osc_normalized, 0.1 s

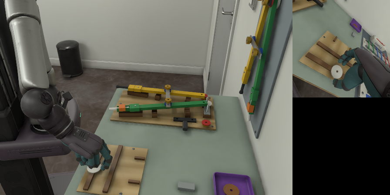R 238 -253 33, 0 0 -100, 96 -27 0, 48, tips 15 15 125, 24 78 125, 7 78 125, -10 40 66, -21 39 60. Base. Camera 335 -785 593, 9 83 -54, 99 -12 -1

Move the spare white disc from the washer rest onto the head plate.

[0.000, 0.000, -0.016, 0.000, 0.000, 0.000, 0.16, 0.000, 0.009, 0.000, 0.000, -0.014, 0.000, 0.000, -0.015, 0.000, 0.000, 0.000, 0.000, 0.000, 0.000, 0.000, 0.000, 0.000, 0.000]
